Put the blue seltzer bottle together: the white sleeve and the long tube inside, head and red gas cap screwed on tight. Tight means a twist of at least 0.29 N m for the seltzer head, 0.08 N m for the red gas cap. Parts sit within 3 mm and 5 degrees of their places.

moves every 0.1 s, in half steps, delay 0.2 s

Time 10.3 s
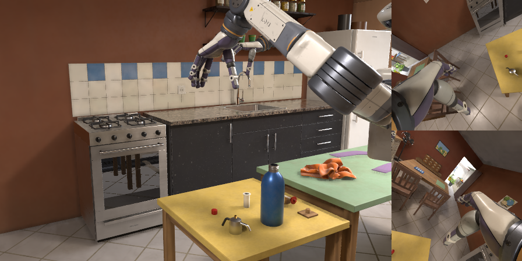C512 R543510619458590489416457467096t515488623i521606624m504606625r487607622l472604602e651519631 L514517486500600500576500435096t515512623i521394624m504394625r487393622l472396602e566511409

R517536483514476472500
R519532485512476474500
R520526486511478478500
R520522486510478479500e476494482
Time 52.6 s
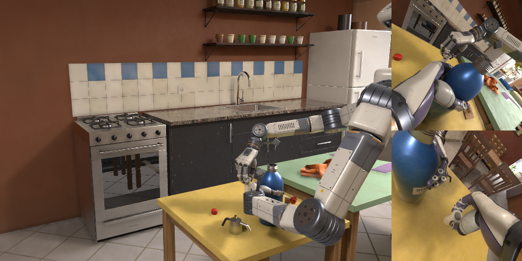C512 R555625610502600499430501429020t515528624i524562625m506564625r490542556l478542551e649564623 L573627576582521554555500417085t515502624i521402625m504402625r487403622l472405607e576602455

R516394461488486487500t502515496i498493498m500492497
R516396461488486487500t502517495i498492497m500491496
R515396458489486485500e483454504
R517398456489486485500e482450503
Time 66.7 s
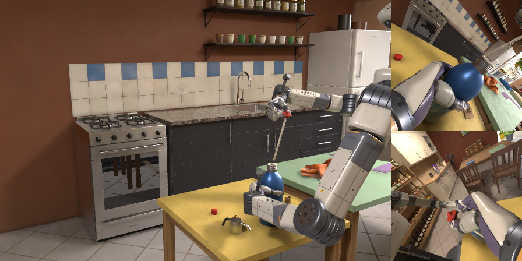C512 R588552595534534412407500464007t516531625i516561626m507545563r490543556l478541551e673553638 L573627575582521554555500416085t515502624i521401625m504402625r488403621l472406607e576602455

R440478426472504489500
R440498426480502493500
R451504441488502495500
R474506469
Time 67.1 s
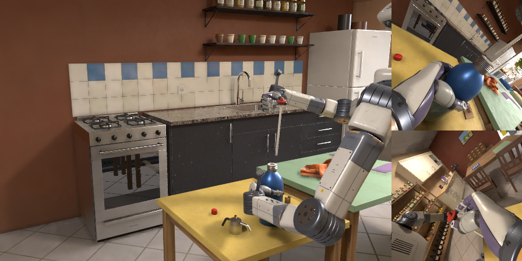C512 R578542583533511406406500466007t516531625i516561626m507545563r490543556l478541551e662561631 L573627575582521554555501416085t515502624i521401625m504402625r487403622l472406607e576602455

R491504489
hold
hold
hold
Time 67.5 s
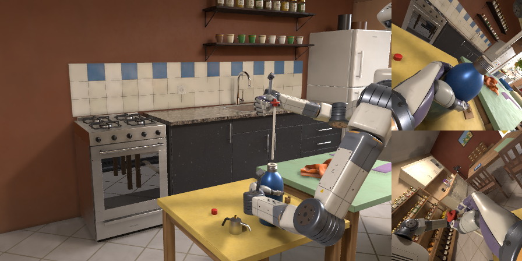C512 R573543577533508406406501467007t516531625i516561626m507545563r490543556l478541551e659562630 L573627575582521554555501417085t515502624i521401625m504402625r487403622l472406607e576602455

R501512498499500502500
R503526497
R501536498
R500540500
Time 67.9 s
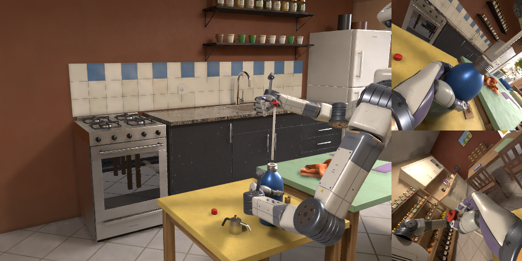C512 R573545577533507406406500467007t516531625i516561626m507545563r490543556l478541551e660564629 L573627575582521554555501416085t515502624i521401625m504402625r487403622l472406607e576602455

R499556502e507520492
R497574500e508528488
R497592500498500499500e507536482
R497600500e503540479
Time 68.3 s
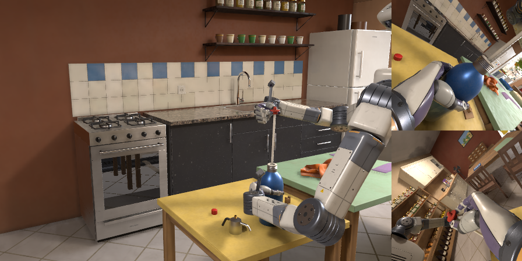C512 R573554577533507406406500467007t516531625i516561626m507545563r490543556l478541551e661568627 L573627575582521554555501416085t515502624i521401625m504402625r487403622l472406607e576602455

R500606500e501538477
R500604500e498536475
R498604499e494534471
R497600500e489532470 Li499506501m501506500r500504500
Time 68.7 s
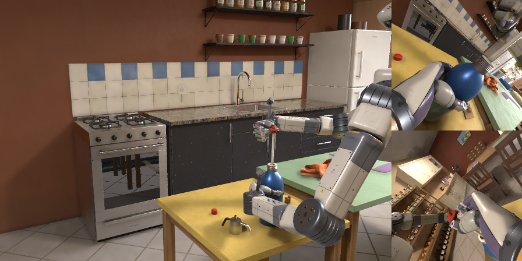C512 R572574577533506406406500467007t516531625i516561626m507545563r490543556l478541551e661576623 L573627575582521554555501416085t515502624i521401625m504402625r487403622l472406607e576602455

R497584500500500500500e488526474
R500564500e490518481
R500546500e492512485
R500538500500500500500e492508488
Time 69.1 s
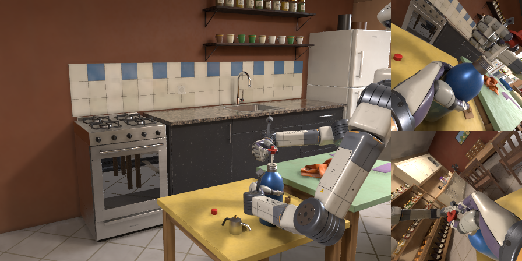C512 R572592577533506406405500467007t516531625i516561626m507545563r490543556l478541551e659581617 L573627575582521554555501416085t515502624i521402625m504402625r487403621l472406607e576602455

R500522500
R500508500
hold
hold
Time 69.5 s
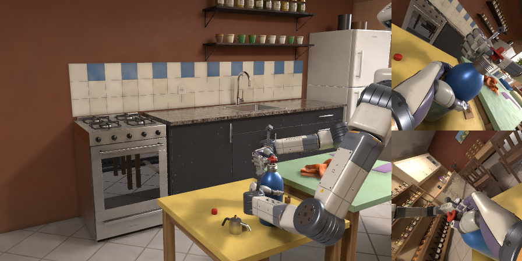C512 R572599577533506406406500467007t516531625i516561626m507545563r490543556l478541551e658583616 L573627575582521554555501416085t515502624i521401625m504402625r487403621l472406607e576602455

R499498502t501506498i500494498
R500498503t499500500i500499500
R500500503t500498500i500502500
Rt500496500i500504500
Rt500490500i500511500m500500502r500499502l500499502
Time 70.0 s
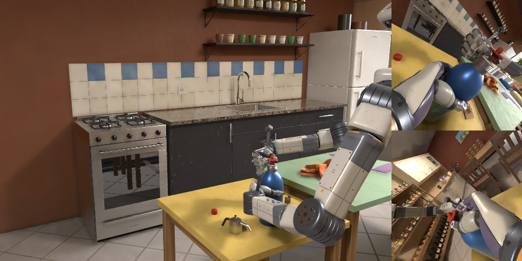C512 R572598577533506406406500467009t515529625i516562626m507545563r490543556l478541551e657582616 L573627575582521554555501416085t515502624i521401625m504402625r487403621l472406607e576602455

R500502500t500486499i499514499m500498506r500497503l501497503
Rt500492500i500510500m500500506r500498506l500498505
Rm500500506r500499504 Lr500505501l499501500
Rt500501500i500501500m500500505r500500503l500500502
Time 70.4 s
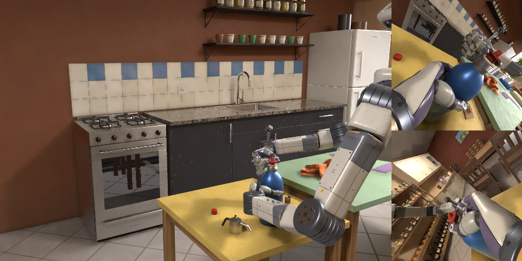C512 R572599577533506406406500467027t515517624i515575625m507544568r490540559l479539554e657583616 L573627575582521554555501416085t515502624i521401625m504402625r487403621l472406607e576602455

Rm500499505r500500502l501500502
Rr500500502
Rt500491500i500509500r500500502l501500502 Lt500491501i500503501m500503500r500502500l501500500
Rr500500502l500500502 Lt500501500i500501500m500501500r500500499l501500500
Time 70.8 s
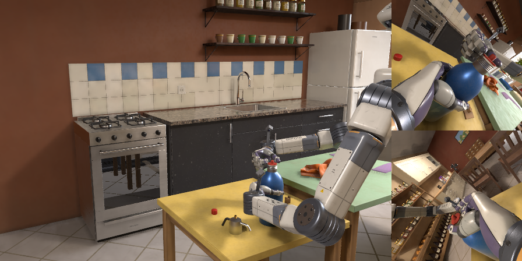C512 R572599577533506406406500467026t515518624i515576625m507544574r490540563l479539557e657583616 L573627575582521554555501416085t515502624i521401625m504402625r487403622l471406607e576602455

R495498515r500500502 L488498492t500502500i500498500m500498500r500498500l500498500
R487498536r500500502 L467492477t500504500i500496500m500496500r500497500l500499500
R487496560502506501500 L440482459t500508499m500492500r500494501l500491496
R499496574504516501500 L420476446t500508499i500495499r500495500l500490494
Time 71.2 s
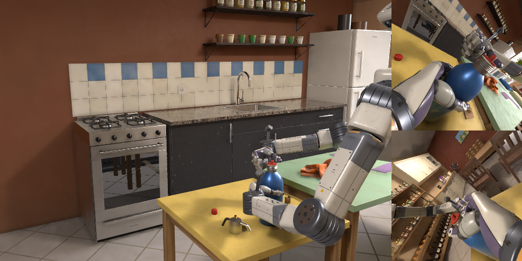C512 R571599580533506406405500467039t515509624i515584625m507544574r490540565l478539559e655581616 L571626574582521554555500416091t515505624i521399625m504400625r487401621l471404607e576602454

R518498577504526501500 L414462444499502502500t500505499r500495500l500492496
R536498563506534502500e596510541 L423446452496506505500i500498499r500496500
R546502548507538501500e619512540 L444450467492512512500l500498499
R547508538507538501500 L466474484489520522500
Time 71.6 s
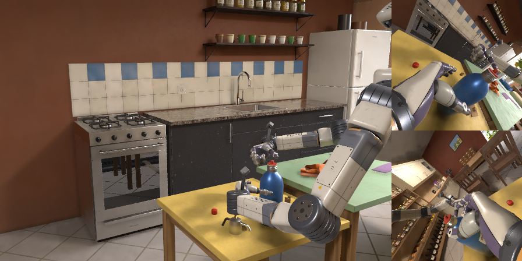C512 R573598594517509402402499483040t515509624i515584625m507544574r490540566l478539559e664581621 L554619563582523553554500416096t515513623i521394624m504394625r487394621l472395602e569596448

R540520530507538501500 L481496494486526525500
R533534523508538499500 L484506497486528528500
R525546517507538498500 L486508498488526529500
R522554511507540498500 L487506499489526531500e462470528
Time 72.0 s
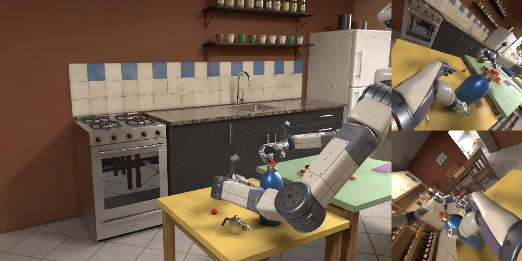C512 R580602600491515402400499509040t515509624i515585625m507544574r490540566l478539559e686584624 L549617560584540537540500408096t515513623i521394624m504394625r487393622l472395602e560589451

R514564493507534498500 L489504501489526531500
R501574469506528500500 L487506499491528532500
R488572450503518500500e510536467 L489506498492528530500
R484558449e495528472 L489506498494526532500
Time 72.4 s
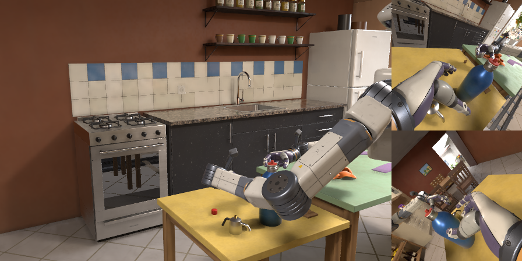C512 R582615600469520407405500532040t515509624i515585625m507544574r490540566l478539559e698589620 L547619560578559518522500403096t515513623i521394624m504394625r487393622l472395602e554584457

R486536461e489518482 L490506499497526531500
Re494510489 L490506499498526533500
L491506498498528533500
L491506498501528533500
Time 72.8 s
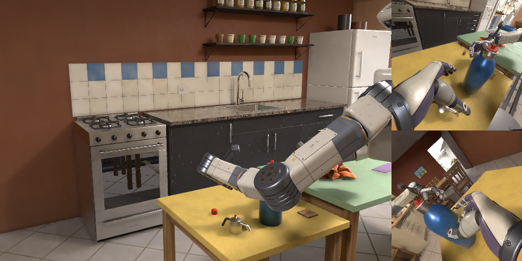C512 R579623592465520408406499535040t515509624i515585625m507544574r490540566l478539559e696594616 L544621559566575503504501400096t515513623i521394624m504394625r487393622l472395602e550580462

L491508498502526531500
L490508496502526531500
L491508495505526531500
R500500500 L493506496506526532500
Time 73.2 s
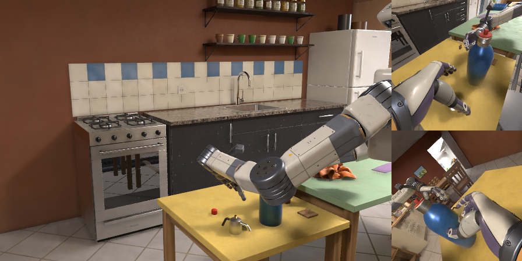C512 R579623592465520408406499535040t515509624i515585625m507544574r490540566l478539559e697594616 L542623558547588493485500401096t515513623i521394624m504394625r487393622l472395602e548578465

L491508495508526531500
L491508495508526531500
L491510495509526529500
L492510493512526529500
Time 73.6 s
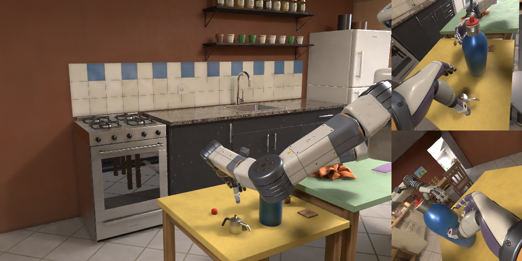C512 R579623592465520408406499535040t515509624i515585625m507544574r490540566l478539559e697594616 L539625557526596491468500405096t515513623i521394624m504394625r487393622l472395602e548577464

L492516493513526527500
L492530493513526527500
L492546493512522523500
L495558496508512512500
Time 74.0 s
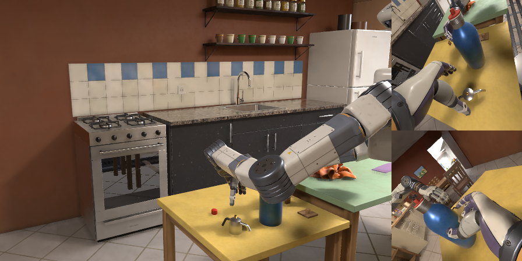C512 R579623592465520408406499535040t515509624i515585625m507544574r490540566l478539559e696594616 L537628556506600497451500413096t515513623i521394624m504394625r487393622l472395602e548577462

L498550499
L500528500502502501500
hold
hold
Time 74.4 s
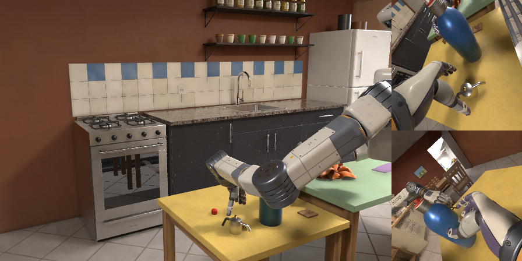C512 R579623592465520408406500535040t515509624i515585625m507544574r490540566l478539559e696594616 L536637555500600500446500416096t515513623i521394624m504394625r487393622l472395602e550580462

hold
Ri500501500m499500501
Rt500495501i501506501m499501512r500500503l501500501
Rt500488501i503511501m498510532r499501524l501498514
Rt500483499i505517499m498539546r497526550l499510538
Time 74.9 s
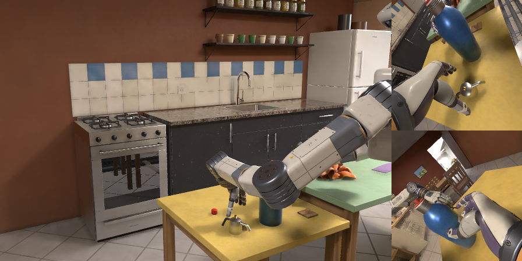C512 R579623592465520408406499535042t515508624i515586626m506543577r490540567l479539559e696594616 L536637555500600500446500416096t515513623i521394624m504394625r487393622l472395602e550580462

Rt500484498i505512499m498559537r497553551l494540547
Ri503509498m499552518r498564530l491561530
Ri501504499m500525503r500537508l494552507
Rm500510500r501517498l499527495
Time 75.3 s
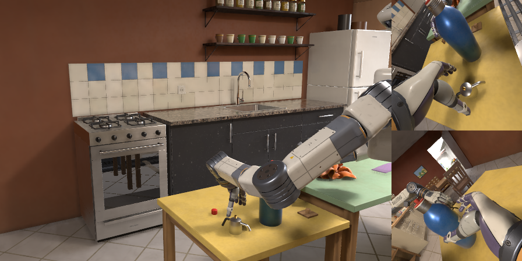C512 R579623592465520408406499535096t515489623i521604625m504597626r487586624l474573610e696594615 L536637555500600500446500416096t515513623i521394624m504394625r487393622l472395602e550580462

Rr500508498l501510496
Rl500506497
Lr500501500
Rr500501500 Li501500500r500514501l500504502
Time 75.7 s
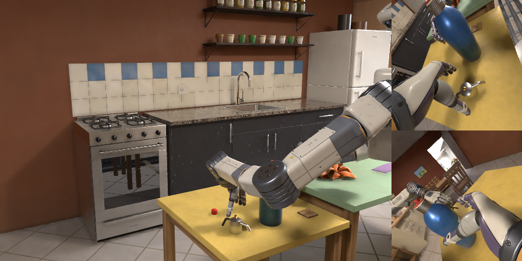C512 R579623592465520408406499535096t515488623i521605624m503606626r487606622l472602604e696594616 L536637555500600500446500416096t515513623i521394624m504394625r487393622l472395602e550580462

Li502500500m501500500r500540494l501524507
Li503500500m502500500r502561468l506556495
Lr503551451l507561467
Lr502525453l505540454
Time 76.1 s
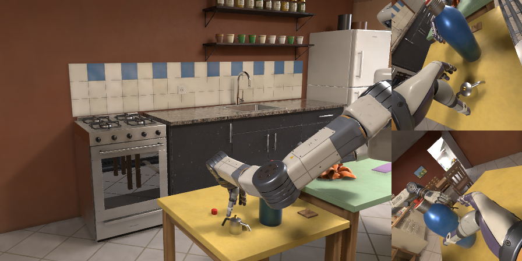C512 R579623592465520408406499535096t515488623i521605624m503607626r487607622l472604602e696594616 L536637555500600500446500416096t515513623i523394624m505394625r487435614l474422609e550580462

Lr501505474l501511464
Ll500500487
Lt500497501i500503501m500502500r500500497l501499494
R495504488501500498500 L500512500t500488502i500516502m500512500l501499497
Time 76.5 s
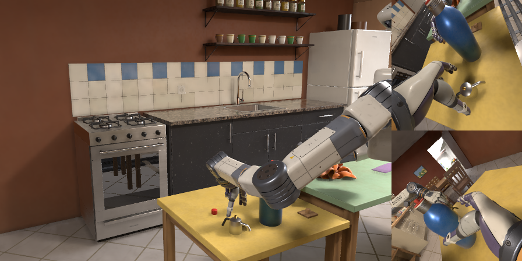C512 R579623592465520408406499535096t515488623i521605624m503607626r487607622l472604602e696594616 L536637555500600501446500416096t515513623i524394624m506394625r490460567l478462563e550580462

R488508471 L501530498498502499500m500512500r500500499
R484510457 L501542498t500488500i500507500m500512500
R484510454 L498542499t500497499i500502499m500505500
R484510457500502500500 L498538499t500498500m500504500
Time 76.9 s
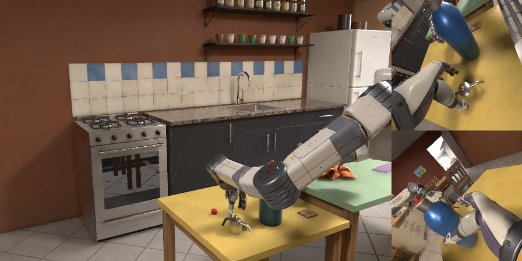C512 R577624587465521408406500535096t515488623i521605624m503607626r487607622l472604602e695595614 L536642555500600500445500416078t515500625i524409626m506406625r490460566l479461560e551582463

R484510457 L500534500t500497500i500503500m500503500
R486510458 L500532500t500498500i500501500m500501500
R486508458 L500532500
R490506472 L500524500
